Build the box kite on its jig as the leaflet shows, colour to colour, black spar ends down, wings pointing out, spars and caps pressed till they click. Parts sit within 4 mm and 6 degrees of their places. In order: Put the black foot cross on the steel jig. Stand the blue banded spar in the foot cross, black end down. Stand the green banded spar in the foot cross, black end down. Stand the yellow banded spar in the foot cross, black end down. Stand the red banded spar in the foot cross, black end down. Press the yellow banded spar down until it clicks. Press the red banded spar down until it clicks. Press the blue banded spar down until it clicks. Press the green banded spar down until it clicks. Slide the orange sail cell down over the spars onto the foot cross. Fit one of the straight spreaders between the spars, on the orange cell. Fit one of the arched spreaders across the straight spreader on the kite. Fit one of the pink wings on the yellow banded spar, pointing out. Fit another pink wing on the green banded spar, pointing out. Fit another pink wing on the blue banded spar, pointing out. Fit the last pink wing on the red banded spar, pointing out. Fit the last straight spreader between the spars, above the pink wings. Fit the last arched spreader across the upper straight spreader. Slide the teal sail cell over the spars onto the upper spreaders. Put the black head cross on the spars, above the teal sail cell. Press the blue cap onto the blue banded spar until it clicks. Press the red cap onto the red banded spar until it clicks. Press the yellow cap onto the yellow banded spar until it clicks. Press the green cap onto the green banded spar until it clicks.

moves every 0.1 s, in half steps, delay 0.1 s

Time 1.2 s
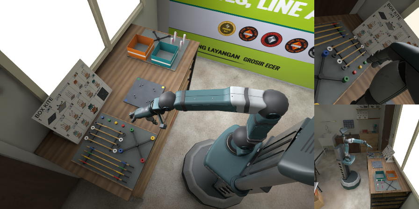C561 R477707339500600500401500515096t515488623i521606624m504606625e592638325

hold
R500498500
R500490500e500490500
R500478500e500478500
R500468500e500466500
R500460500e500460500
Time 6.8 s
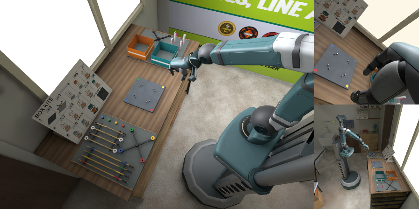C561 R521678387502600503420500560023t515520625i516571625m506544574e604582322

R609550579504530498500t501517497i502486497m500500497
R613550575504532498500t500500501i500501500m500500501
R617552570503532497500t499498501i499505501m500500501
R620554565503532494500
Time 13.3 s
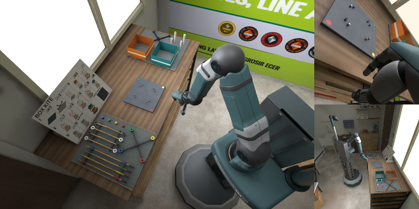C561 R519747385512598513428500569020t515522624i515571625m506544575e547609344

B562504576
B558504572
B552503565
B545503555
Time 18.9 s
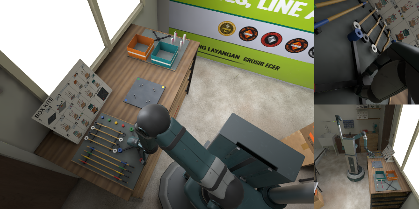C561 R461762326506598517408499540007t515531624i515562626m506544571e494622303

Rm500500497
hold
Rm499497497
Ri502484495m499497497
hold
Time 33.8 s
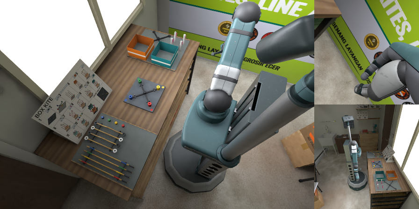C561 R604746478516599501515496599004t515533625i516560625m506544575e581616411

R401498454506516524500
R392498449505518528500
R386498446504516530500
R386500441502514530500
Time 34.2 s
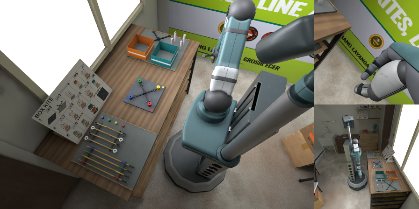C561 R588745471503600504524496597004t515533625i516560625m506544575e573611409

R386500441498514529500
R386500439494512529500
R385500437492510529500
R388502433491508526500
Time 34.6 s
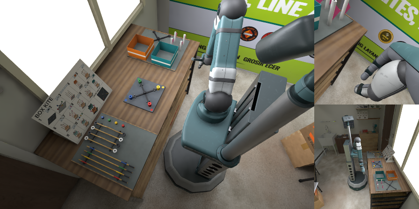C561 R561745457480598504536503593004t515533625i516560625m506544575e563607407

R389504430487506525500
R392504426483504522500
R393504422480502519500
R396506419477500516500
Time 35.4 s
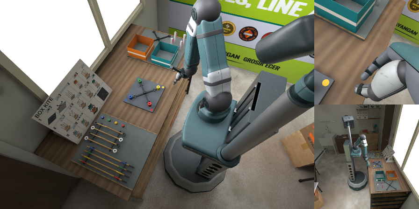C561 R519746424455588482536536586004t515533625i516560625m506544575e538603399

R408506400472486494500
R409506400474484491500
R411506396475482487500
R411504394476480483500
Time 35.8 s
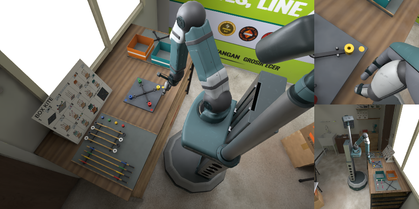C561 R503747406459584464530550581004t515533625i516560625m506544575e524602390

R414504391479478480500
R416504392482478476500
R418506392485478473500
R418504390487478472500
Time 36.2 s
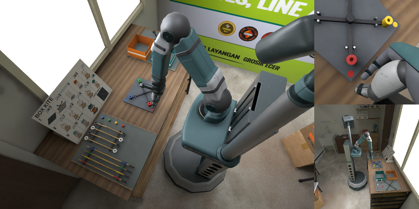C561 R484748381478580444527560576004t515533625i516560625m506544575e510603376

R422504393492478471500
R423504396494480469500
R425504396496482468500
R425504396501484467500
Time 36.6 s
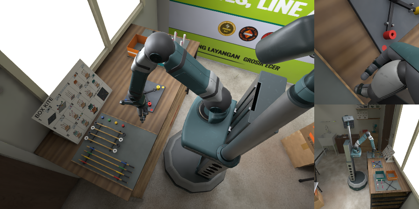C561 R469749357504578438529559576004t515533625i516560625m506544575e497609360

R425504396505486468500
R425504396507488467500
R426504394511488468500
R426504392512490470500
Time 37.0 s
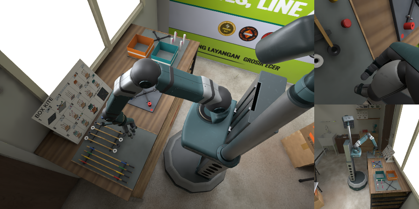C561 R456750337525577441533550580004t515533625i516560625m506544575e485623343

R429504395514492471500
R436504408515494475500
R444506424514496479500
R462508450510498486500
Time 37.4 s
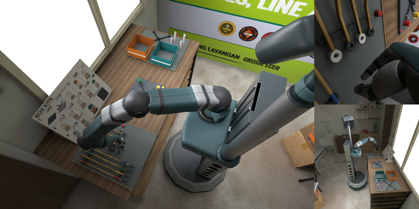C561 R441751311548574453537531587004t515533625i516560625m506544575e477646327

R478510473507498491500
R488506492
hold
hold
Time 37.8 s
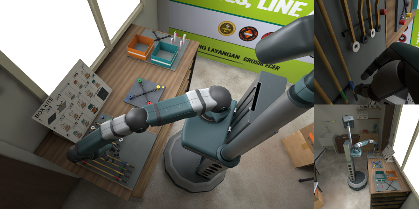C561 R436752303554573458538523589004t515533625i516560625m506544575e476665322

hold
R499500502500500500500
hold
R504508501
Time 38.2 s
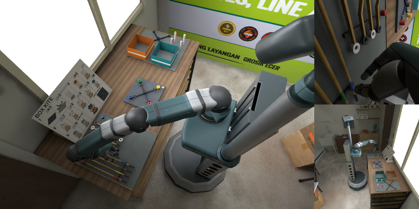C561 R436752303554573458538523589004t515533625i516560625m506544575e476665322

R510524503498498499500
R512534503
R506536502
R502530501
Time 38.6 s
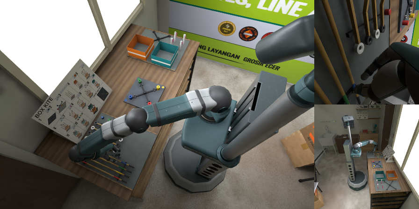C561 R437757304554572458538524589004t515533625i516560625m506544575e476666322

R500526500
R500516500
hold
hold
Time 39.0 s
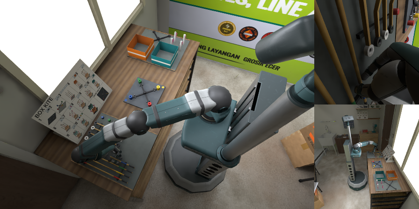C561 R438762304554572458538524589004t515533625i516560625m506544575e476671322

R500504500t500501499i500496500
Rt500501500
Ri501495500
R498504499i501494500
hold
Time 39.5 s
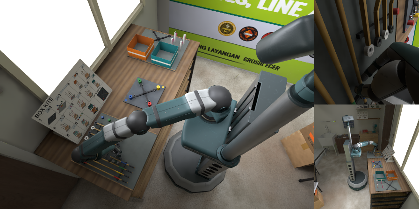C561 R438762304554572458538524589003t515533625i516557626m506543574e476672322

Rt500502500
R500504500t501506499i501495498m500500499
R500504500t501510497i501493496m500500497
Ri501494497
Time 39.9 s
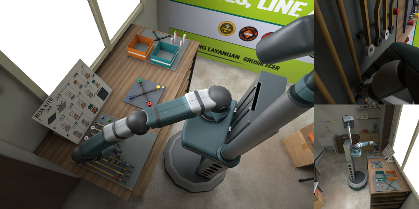C561 R438762304554572458538524589000t515534625i516553626m506543574e476672322

Rt501510497i501493498m500500497
Rm500500497
Rm500500497
Rm500500497
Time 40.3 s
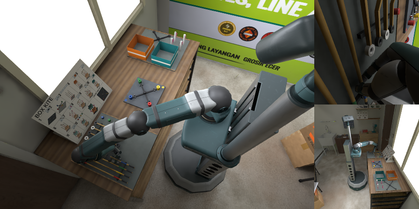C561 R438762304554573458538524589000t515535624i517552625m506544571e476672322

hold
Rm499499499
Rt501508498i501496499m499498499
hold
Rm500499499
Rt501509498m500499498
hold
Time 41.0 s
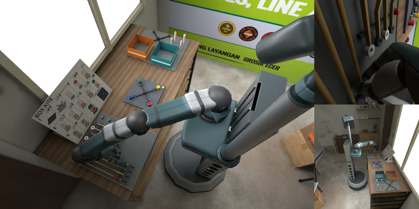C561 R437762304554572458538524589000t515534625i517552625m505541566e476672322

hold
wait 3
R502480499498500506500
R506458500497500512500
R510450507496500515500m500499498
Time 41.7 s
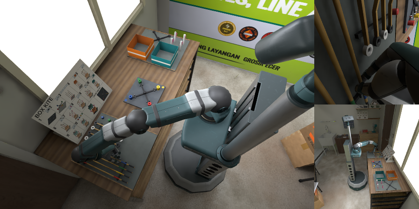C561 R437759304552574457537526589000t515535625i517553626m505541566e476669322

R511460520493502517500i501494498
R509468544488502522500t501507498
R510474569483502531500
R514472593481502540500i501495498
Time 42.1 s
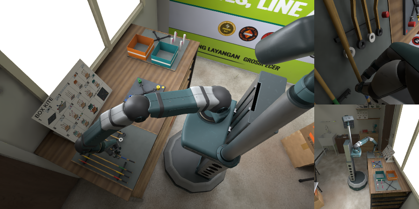C561 R439753308543577453534535587000t515536625i517553626m505540564e478646326

R516470608481502547500
R516470613486502552500
R519472611489502553500
R519472609495502555500
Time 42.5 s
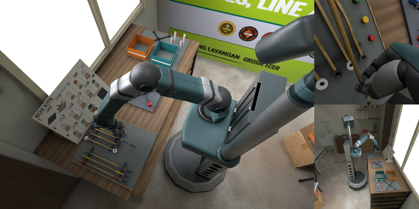C561 R441746333513580441518557580000t515536625i517554626m505540564e487621342

R517472611501502554500
R516472613506504554500
R516472614512502553500
R516474614517502552500
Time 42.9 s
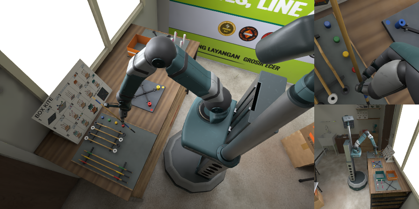C561 R443741354484580441499559581000t515536625i517554626m505540564e499606355

R515474616523504550500
R515476616526504547500
R516476614531504544500
R516476613536506543500
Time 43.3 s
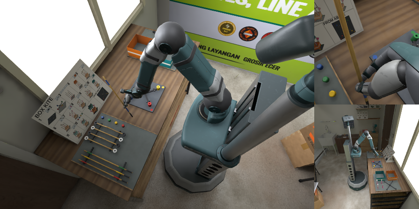C561 R445734380452576456480539590000t515536625i517554626m505540564e507602365

R516478608537506539500
R513480595535506532500
R510484577530506525500
R506494554522504517500
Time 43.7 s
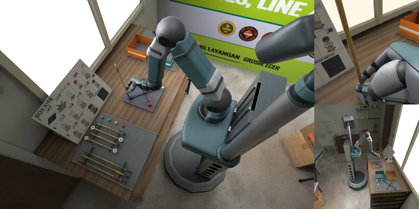C561 R447728401432569477477510597000t515536625i517554626m505540564e508605375

R503502534514502510500
R501502517507502506500
hold
hold
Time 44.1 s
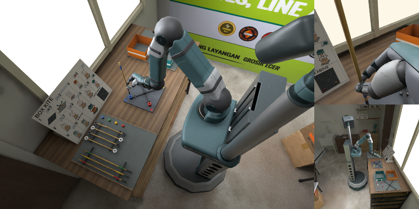C561 R447728407427566484478500598000t515536625i517554626m505540564e506608380

hold
R501512498499500498500
R502522494495500496500
R502522494
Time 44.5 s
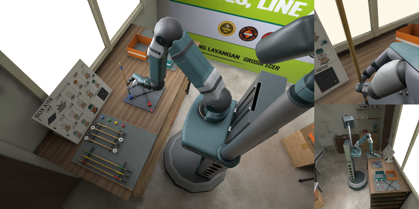C561 R448729407428567484478501598000t515536625i517554626m505540564e506609381

R501516498
R500514500
R500518500
R500520500
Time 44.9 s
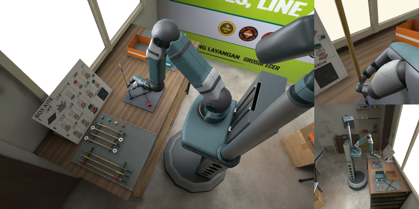C561 R448733406428567483479502598000t515536625i517554626m505540564e503612382

R500520500
R502514501
hold
hold
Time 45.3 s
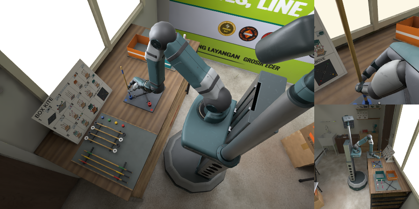C561 R448737406428567483479502598000t515536625i517554626m505540564e501615383

hold
Rt500503499i500497499
Rt499500500i500499500
Rt500498500i500502500
Rt500496500i500504500
Rt500492499i499510499m500500502
Ri498509499m501502505
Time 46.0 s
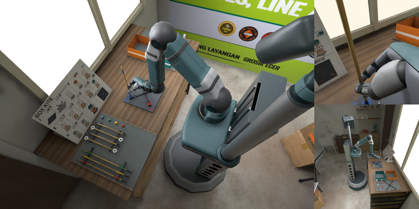C561 R448737406428567483479502598000t515534625i517555626m505540564e501615383

Rt500498500m501501505
Ri499502500m500503507
Rm500502505
hold
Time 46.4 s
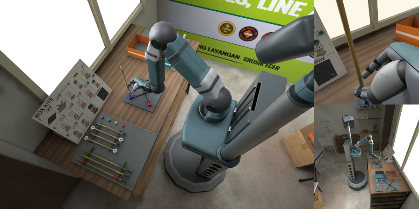C561 R448737406428567483479502598009t515529624i516564625m506541568e501615383

Rm500500502
Rm500501502
hold
R508490502500502500500t501503499i500498499
R521474506500504500500t501510497i501491497m500500499
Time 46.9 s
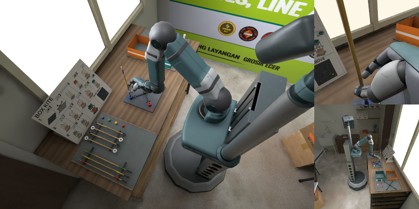C561 R448737406428567483479502598009t515530625i516564625m506543573e501615383

R532470503496506499500t500504499i500498499m500500501
R534484497493506496500t501511497i501491497m500500498
R529504485488504490500t502517494i503485494m500500497
R519516470481502486500t502521491i503480491
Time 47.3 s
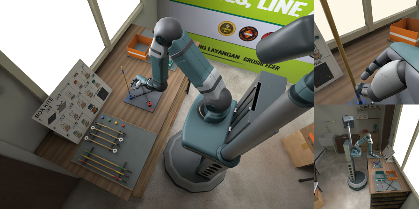C561 R453732407428567484482504598000t516536623i516559623m506543574e506610382

R504520447474498480500t501515493i502486494m500500497
R487520422468494472500t499491503i498510504m500500503
R473518401464492467500t500492502i499508503m500500502
R465516388463492461500t500491503i499509503m500500504
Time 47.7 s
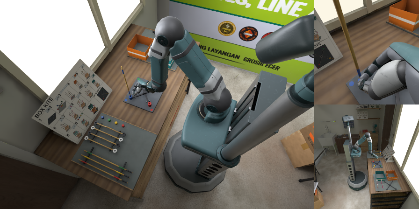C561 R455736396438573471484524596000t516543621i517554622m506544570e507606377

R461516379465492455500t499493502i499504502
R461516373470492452500
R459516370475492449500
R459516370481494449500t500499500
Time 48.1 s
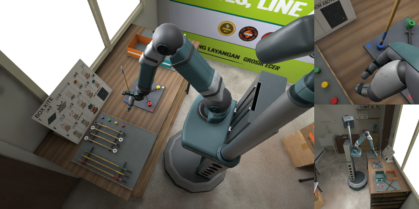C561 R449740371463578449491551585005t515533624i515563626m506543574e504603364

R460516368486496446500
R460516368492496446500
R460518368499496446500
R461518371504496447500
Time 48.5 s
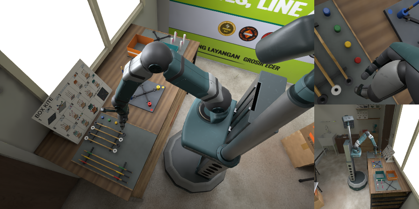C561 R442744344494580440510560579006t515532624i515562626m506544574e494611350

R461518373511496447500
R460520375516498449500
R463520386519498453500
R469518404519498462500
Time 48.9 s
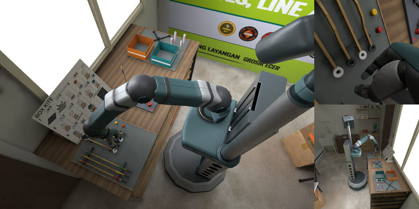C561 R435747317526580446530546584006t515532624i515562626m506544574e482632333

R475516427516498471500
R482516451512498480500t500501500
R489516474508500488500
R494510492
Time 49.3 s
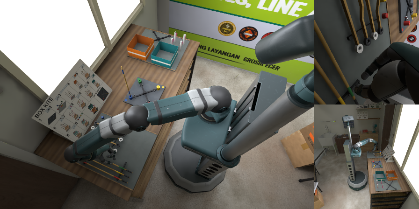C561 R431750299545578457537528589006t515532624i515562626m506544574e477661321

hold
hold
hold
hold
